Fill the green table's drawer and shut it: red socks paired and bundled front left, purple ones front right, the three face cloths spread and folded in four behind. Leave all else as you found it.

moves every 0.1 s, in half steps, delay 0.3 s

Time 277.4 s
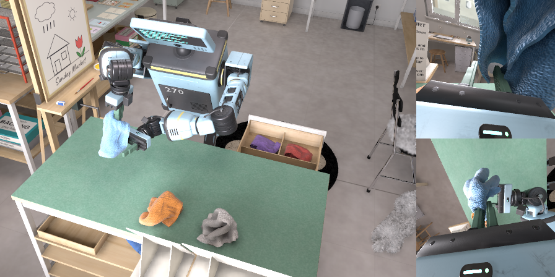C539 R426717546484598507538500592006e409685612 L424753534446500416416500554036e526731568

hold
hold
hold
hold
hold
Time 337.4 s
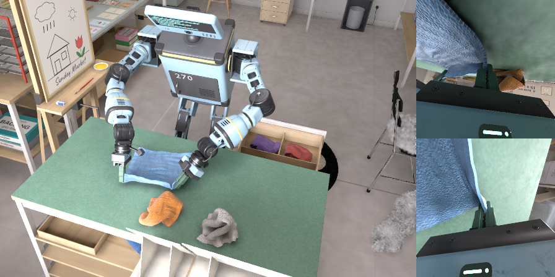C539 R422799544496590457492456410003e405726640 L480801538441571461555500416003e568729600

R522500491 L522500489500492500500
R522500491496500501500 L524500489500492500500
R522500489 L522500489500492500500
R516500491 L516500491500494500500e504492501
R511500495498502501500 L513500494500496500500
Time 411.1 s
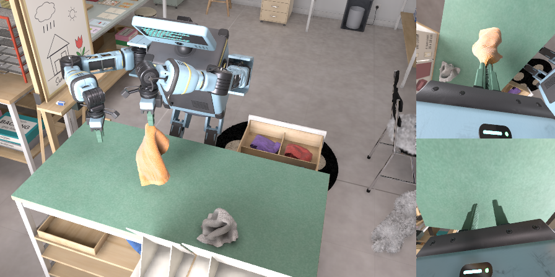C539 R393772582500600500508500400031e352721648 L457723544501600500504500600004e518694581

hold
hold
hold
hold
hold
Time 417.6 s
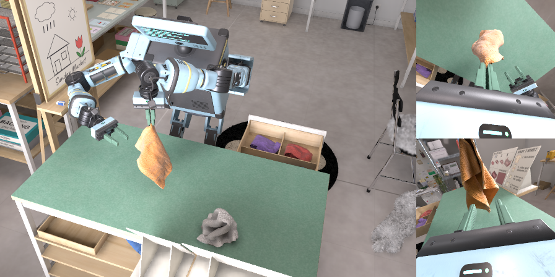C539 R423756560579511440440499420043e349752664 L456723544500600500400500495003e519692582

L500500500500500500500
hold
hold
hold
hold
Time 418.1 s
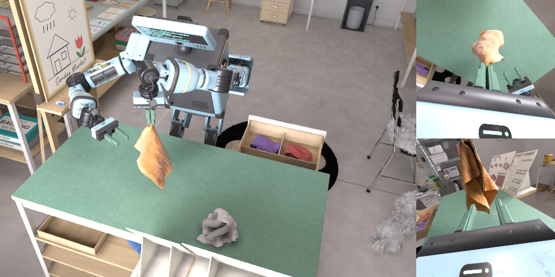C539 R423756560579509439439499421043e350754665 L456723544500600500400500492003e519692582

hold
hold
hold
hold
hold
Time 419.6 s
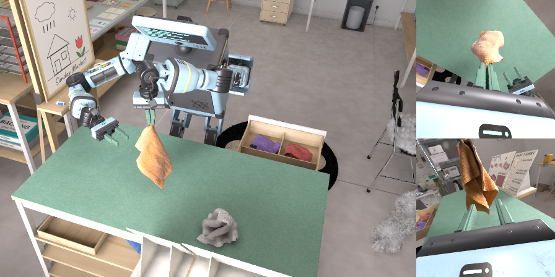C539 R423756560579509439439499421043e350754665 L456723544500600500400500493003e519692582

hold
hold
hold
hold
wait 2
R502500499
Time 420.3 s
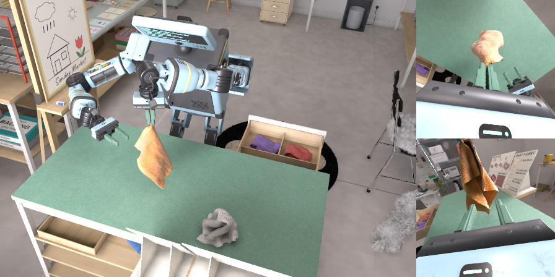C539 R423756560579509439439499421043e350754665 L456723544500600500400500493003e519692582

R507498496
R514496492499500498496
R523492485499500496500
R527490480499500496494
R529490479499500496500
R529492479497500497500
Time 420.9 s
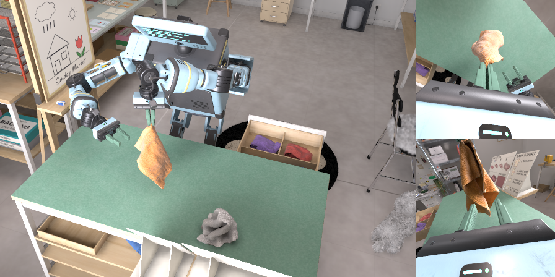C539 R425755558579508439439500421039e350754663 L456723544500600500400500493003e519692582

R531496478497500497500
R531496477499500498496
R531496477
R529498477
R529500477
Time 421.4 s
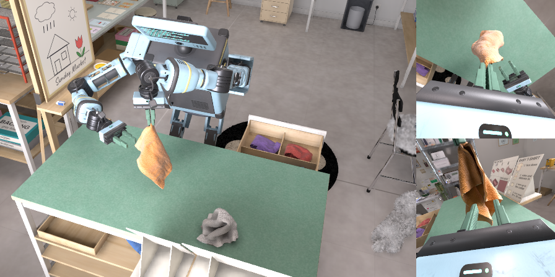C539 R433753553579504439439500421035e354756656 L456723544500600500400500493003e519692582

R529500477
R524500483
R515500487
R508500493
hold
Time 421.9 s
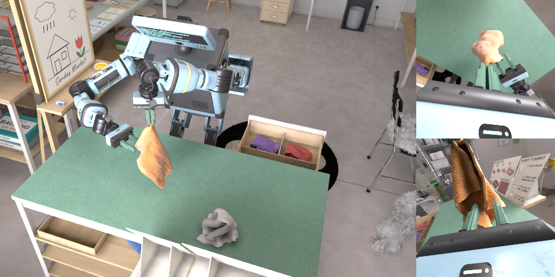C539 R442752546579504439439501420031e358755647 L456723544500600500400500493003e519692582

hold
hold
R500500500500500500482
hold
hold
hold
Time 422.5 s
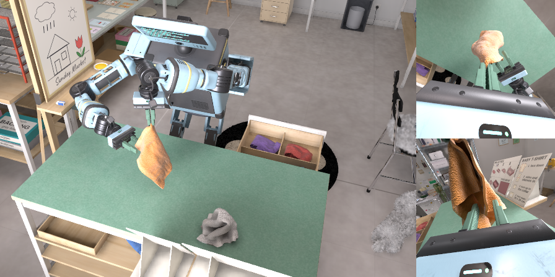C539 R444753545579504439439501421031e360755645 L456723544500600500400500493003e519692582

R500500500500500500487
hold
hold
hold
hold
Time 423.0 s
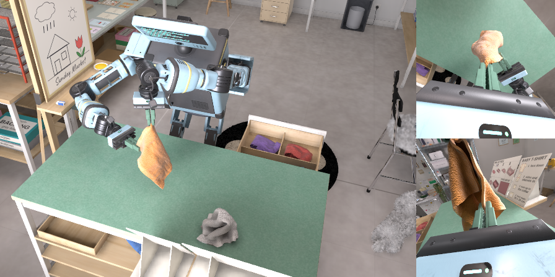C539 R444753545579504439439501421003e360755645 L456723544500600500400500493003e519692582

hold
R497490503504500505500 L502500499500502500500
R492482502508498512500 L502502499
R488472503514498519500 L502502499501506502500
R487466504517498522500 L503504497500508500500
R482460503518498526500 L503504497500508500500e504496501
R483460505520496527500 L502504499500508500500
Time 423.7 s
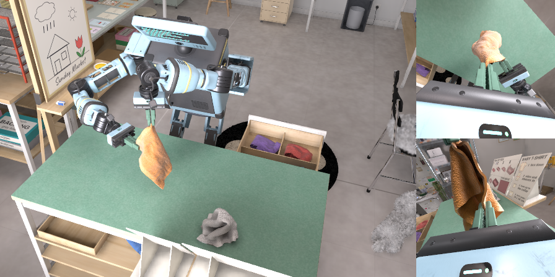C539 R443751545579507440439500421003e358748644 L457723544500600500400500493003e519692581

R481460506520496527500 L504504499500510500500
R483460505518498526500 L503506497500510500500
R485460506518498526500 L503504495500508500500
R483460507519496528500 L503504497500508500500
R483458505519496528500 L503504497500510500500
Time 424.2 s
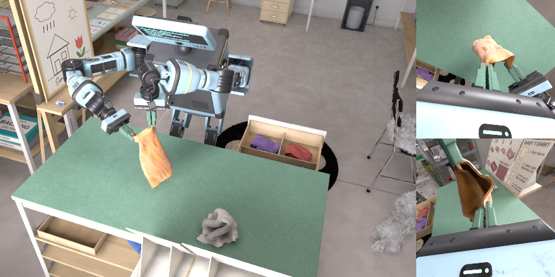C539 R439741546576535445442500419003e355721642 L457724544500600500400500501003e521692581

R483460507518496526500 L503504497500510500500
R487468506514498521500 L501502498500506500500
R490476503510498514500 L502502499500506500500
R494488502506498507500
hold
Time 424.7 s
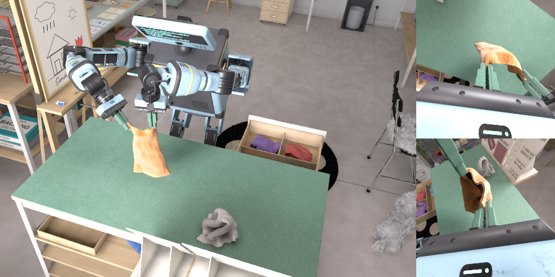C539 R434729548563564457444499417003e361703639 L458726543500600500401500511003e521693580

hold
hold
L500500500500500500513
hold
hold
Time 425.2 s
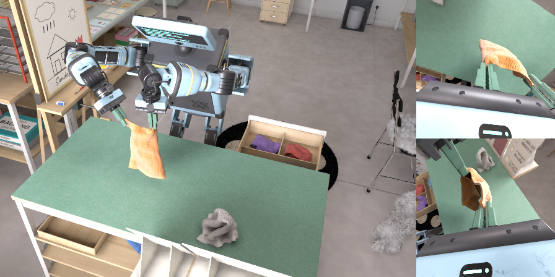C539 R432726549559570461445500417003e363699638 L459726542500600500401500513003e522693580

hold
L500500500500500500517
hold
hold
hold
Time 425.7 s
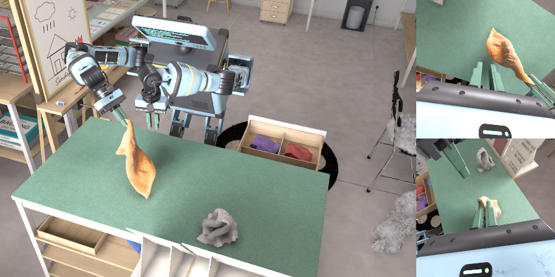C539 R433726549559570461445500417003e363699638 L459726542500600500401500513016e522693580

hold
R500496500504500505500 L510504497499506502500
R501492502508498512500 L523508493495514504500
R501488502510496520500 L539514491489520505503
R500486500513496523500 L549518488485526506505
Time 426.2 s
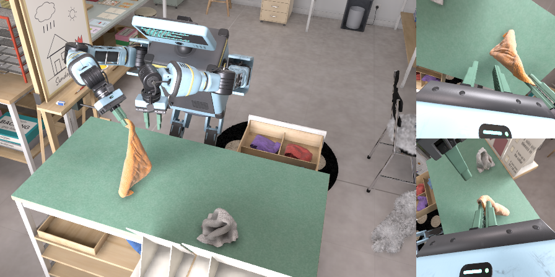C539 R433726549559570461445500417003e363699638 L459726542500600500401500513033e522693580

R498484501515496525500 L550520485485528506500e583508486
R496486501515494525500 L546520487486528508500
R497488503514494525500 L542520488486528508500
R499488502514496525500 L538522489485528506504
R496488501515496525500 L533524491485528506500
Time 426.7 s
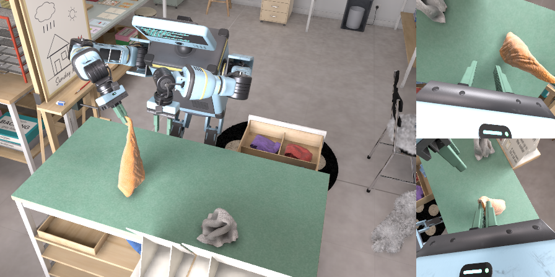C539 R432723549547583471447499415003e372692633 L469730540494599490406498533038e539695576

R494492502516494527500 L527524492485528506500
R497494503514494527500 L517524495485528506500
R497496503513496523500 L509526495486528508500
R498500501509498516500 L503528497487526514500e547528503
R500500500505498509500e522492496 L498528499489524520500e549530504
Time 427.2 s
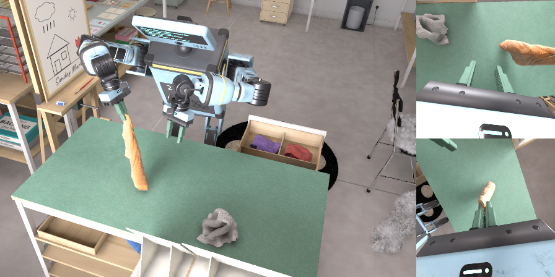C539 R431720549528594484451500413003e385685627 L478736538484597480417498555042e558701574

R500500500 L494528500492522523500
R500498500501500504500 L494528502492522523500
R500504500504500505500 L494532502492522523500
L494530500490522524500
R500500500501500504500 L496532501490522524500
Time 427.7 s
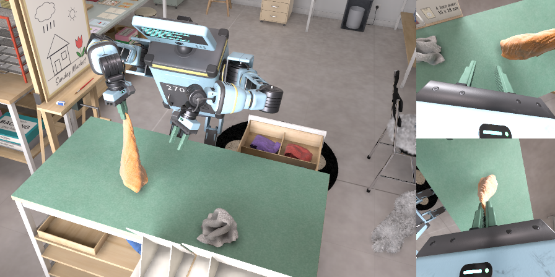C539 R431719550513599493454500411003e394682624 L479744537463589474435495576042e571709575

R500500500501500504500 L494532502492522523500
R500500500503500503500 L494534502492522523500
R500502500504500505500 L495534504492524523500
L495536504492524523500
R500500500501500504500 L495536504490522524500e523538514
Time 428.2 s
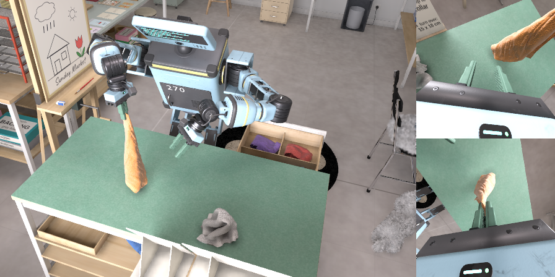C539 R431720550509599495453499411003e396682623 L478753537440576477454490588042e581722578

R498500499504500505500 L495538504490522524500e518540513
R500500500 L497538503492522523500e512552513
R502502499501498504500 L497538503492522523500
R500502500502500506500 L497540505490522524500
R498502501504500505500 L497540505490524524500
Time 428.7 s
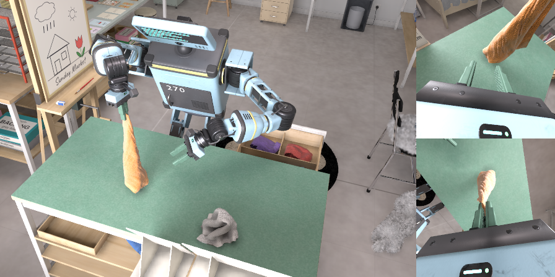C539 R431720550505600497453500412003e400682621 L477762538422561485474491596042e588734581

R498502501 L497540503490522522500
R500504500501500504500 L497534503491518519500
L499524502494512514500
L501512502496506507500
hold
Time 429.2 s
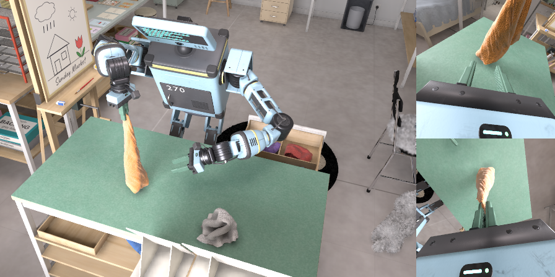C539 R431721550501600500454500411003e402683621 L476774539408540500498496600042e587751585

hold
hold
hold
hold
hold
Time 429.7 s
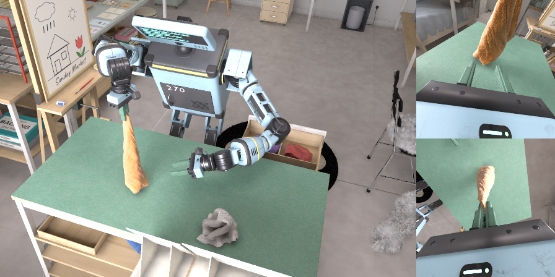C539 R431721550500600500453500412003e402682620 L476777540406534504504500600042e586757587

hold
hold
hold
hold
hold
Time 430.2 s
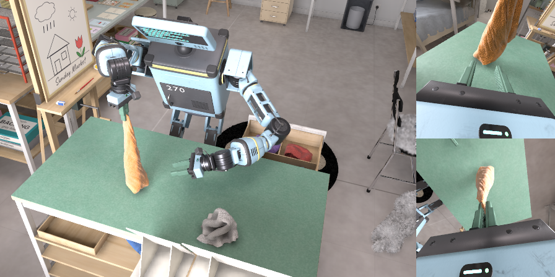C539 R431721550500600500453500412003e402682620 L476777540406534504504500600042e586757587

hold
hold
hold
hold
hold
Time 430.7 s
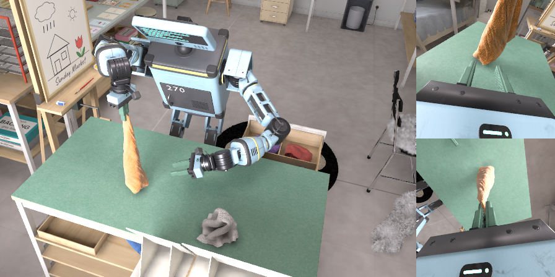C539 R431721550500600500453500412003e402682620 L476777540406534504504500600042e586757587

hold
hold
hold
hold
hold
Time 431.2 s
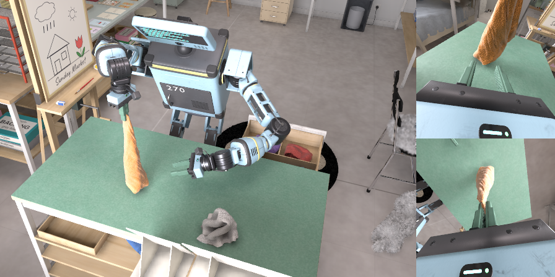C539 R431721550500600500453500412003e402682620 L476777540406534504504500600042e586757587

hold
R500498500500498500500
R500494500500492500500
R500490500500486500500
R500488500500480500500
R500488500500474500500
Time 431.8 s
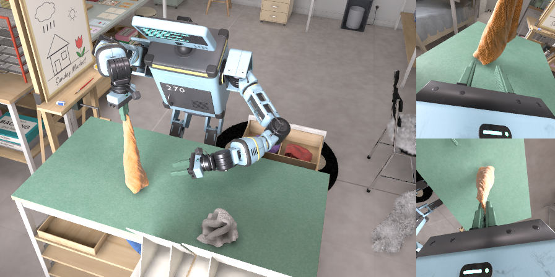C539 R431721550500600500454500411003e402682620 L476777540406534504504500600042e586757587

R500488500500468500500
R500490500500466500500
R500494500500464500500
R500498500500462500500
R500500500500462500500
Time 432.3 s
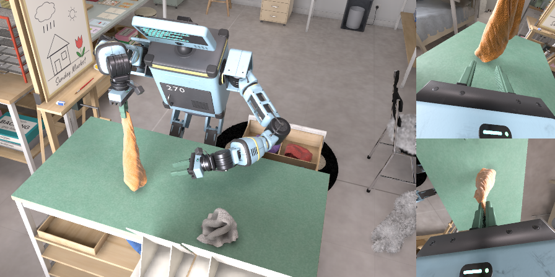C539 R431717550500600500477500403003e403682620 L476777540406534504504500600042e586757587

R500498500500464500500
R500498500500464500500
R500500500500462500500
R500500500500462500500
R500500500500464500500
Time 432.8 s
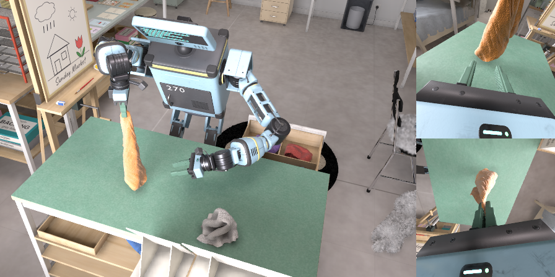C539 R431717550500600500512500401003e404683619 L476777540406534504504500600042e586757587

R500500500500464500500
R500500500500462500500
R500500500500462500500
R500500500500464500500
R500500500500464500500
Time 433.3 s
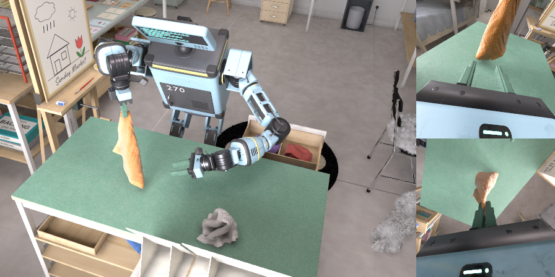C539 R431717550500600500546500411003e403684619 L476777540406534504504500600042e586757587

R500500500500464500500
R500500500500464500500
R500500500500462500500
R500500500500462500500
R500500500500464500500
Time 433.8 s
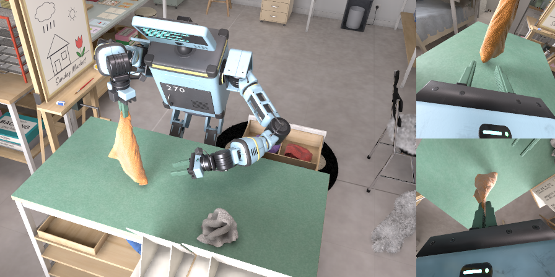C539 R431717550500600500574500432003e403685618 L476777540406534504504500600042e586757587

R500500500500464500500
R500500500500462500500
R500500500500462500500e499496504
R500500500500464500500
R500498500500464500500
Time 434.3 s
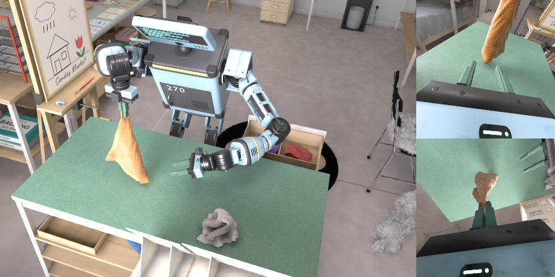C539 R431717550500600500593500463003e403686618 L476777540406534504504500600042e586757587

R500500500500462500500
R500500500500462500500
R500500500500464500500
R500500500500464500500
R500500500500462500500
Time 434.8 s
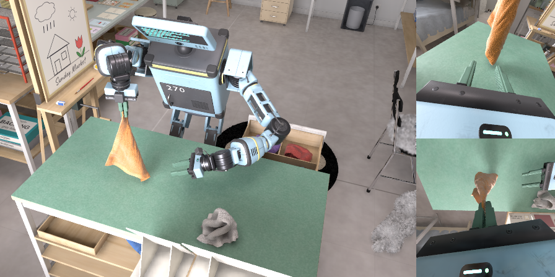C539 R431717550500600500600500494003e403686618 L476777540406534504504500600042e586757587

R500500500500464500500
R500500500500464500500
R500500500500462500500
R500500500500462500500
R500500500500464500500
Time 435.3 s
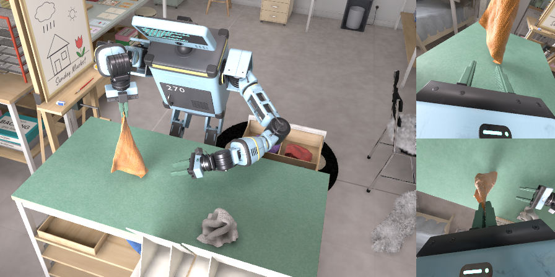C539 R431717550499600500596500529003e403687618 L476777540406534504504500600042e586757587

R500500500500464500500
R500500500500464500500
R500500500500462500500
R500498500500462500500
R501498502500464500500
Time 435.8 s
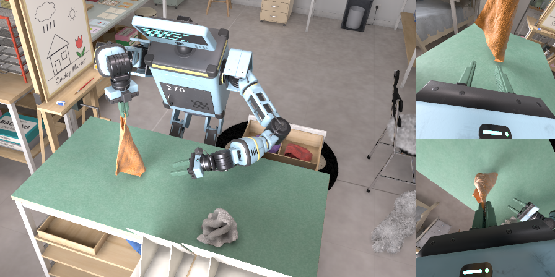C539 R431717550499600500578500563003e403688617 L476777540406534504504500600042e586757587

R501500502500464500500
R500500500500462500500
R499500498500462500500
R500500500500464500500
R500500500500464500500
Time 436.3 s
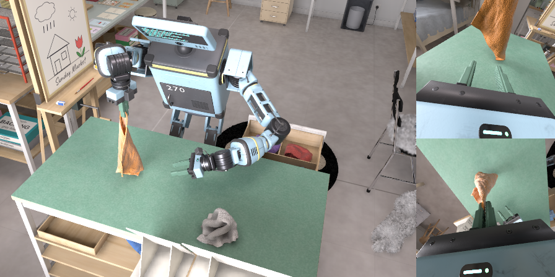C539 R431717550499600500554500584003e402688617 L476777540406534504504500600042e586757587

R500500500500462500500
R500500500500462500500
R500500500500464500500
R500500500502464499500
R500500500502464499500
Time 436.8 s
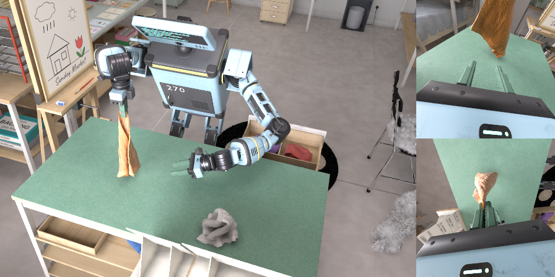C539 R431717550499600500517500599003e402689617 L476777540406534504504500600042e586757587

R500506500500462500500
R500510500500464500500
R500512500500468500500
R500512500500472500500
R500512500500480500500
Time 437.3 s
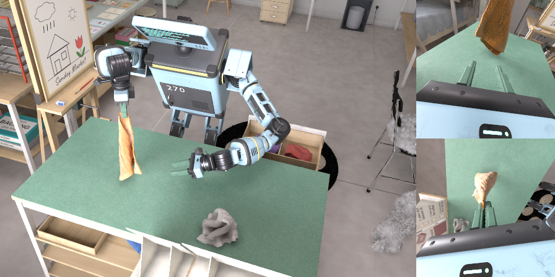C539 R431718550500600500482500598003e402690616 L476777540406534504504500600042e586757587

R500510500500486500500
R501506502500492500500
hold
R500500500
hold
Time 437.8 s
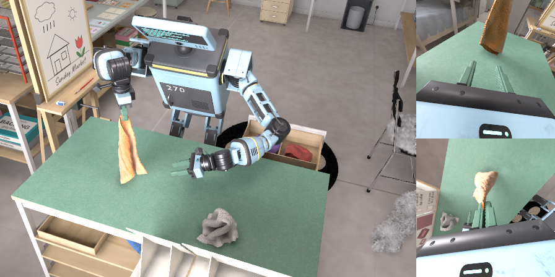C539 R431721550500600500463500593003e400692616 L476777540406534504504500600042e586757587

hold
hold
hold
hold
hold
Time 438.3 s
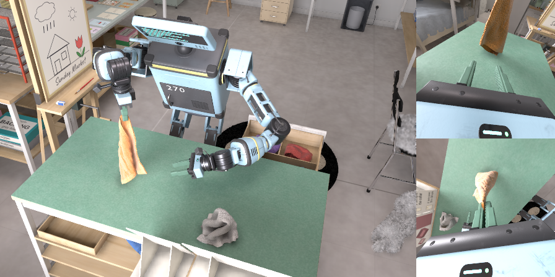C539 R431721550500600500462500593003e400692616 L476777540406534504504500600042e586757587

hold
hold
hold
hold
hold
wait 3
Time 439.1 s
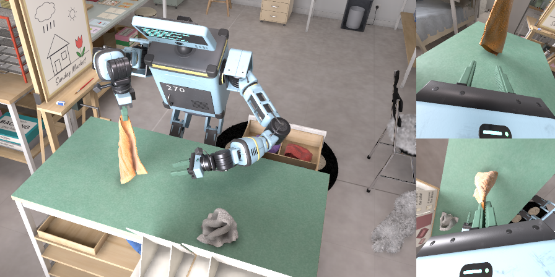C539 R431721550500600500462500593003e400692616 L476777540406534504504500600042e586757587

hold
L490500495501504502500
L478498488502506506497
L465496481501510510500
L457496479501512512500
L453496482502514514500e434514480
L452496487502514514497
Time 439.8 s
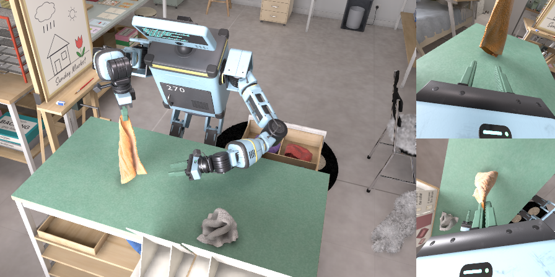C539 R431721550500600500462500593003e400692616 L473777538406532507507499600039e582758585

L455496494501512512500
L456498500501510510500
L456498505500506506500
L454502507501502502497
L453506510
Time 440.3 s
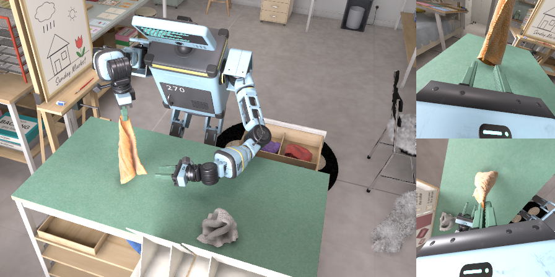C539 R431721550500600500462500593003e400692616 L461776534404520519520499598036e565762581

L453508511
L464508511
L473506508e485498498
L485502504
hold
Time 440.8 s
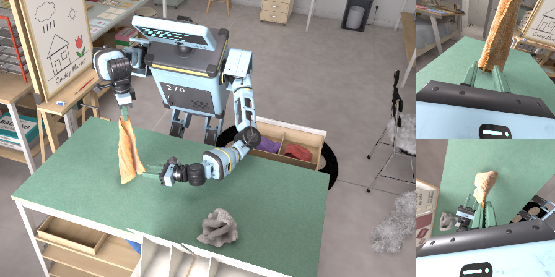C539 R431721550500600500462500593003e400692616 L447777537404518522522500597033e554764580

hold
hold
L502500499500500500482
hold
hold
hold
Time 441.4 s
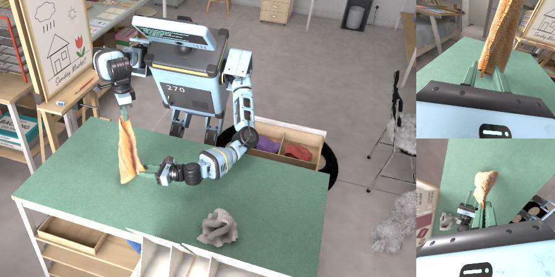C539 R431721550500600500462500593003e400692616 L445778537404518522522500598033e551764579

L500502500500500500485
hold
hold
hold
hold
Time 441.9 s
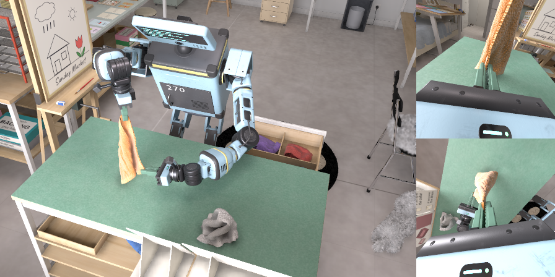C539 R431721550500600500462500593003e400692616 L445778537404518522522500598003e551764579

hold
R495498506501502496500 L506492500498500494500
R489494514502506491500e476494511 L515482500497500488500
R483492522504512486500e466492518 L525472501494502481500
R483490526505514482500e459492522 L532466503493502475500
R481492526505516480500e452498522 L534460503494502471500
R480492525505516480500e452506522 L533460505494502471500
R481494522507516479500e459508518 L531462508492502473500
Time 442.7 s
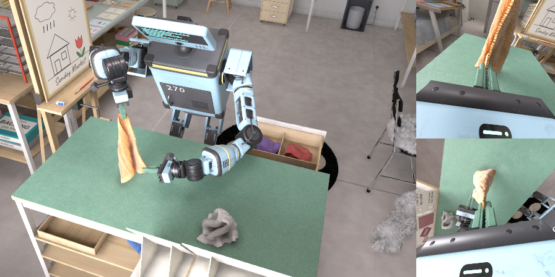C539 R429720552506600501467500594003e395691618 L448775537406526522523500597003e556759577

R483496520507516479500e461512517 L532460509492502473500
R484496517505516480500 L532456509494502473500
R483498513503516480500 L531456514494502473500
R482500511501516481500 L532452516492502471500
R482502509501518481500 L531450520492502471500e508432498
